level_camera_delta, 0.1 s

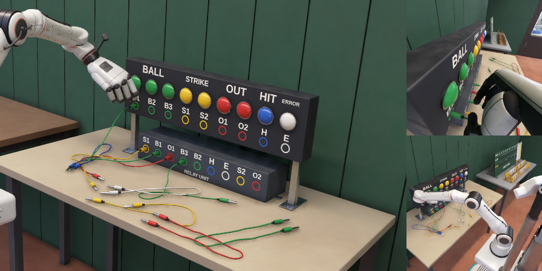R -249 526 2008, 30 88 37, 75 2 -66, 10, tips 24 44 154, 25 89 156, 9 62 103, -14 57 90, -31 56 80. Base. Camera 755, 2 30 95, 100 -7 0

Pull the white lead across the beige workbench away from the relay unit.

R531506466508521502499t500500500i500499500m499500503r500500503l501500502
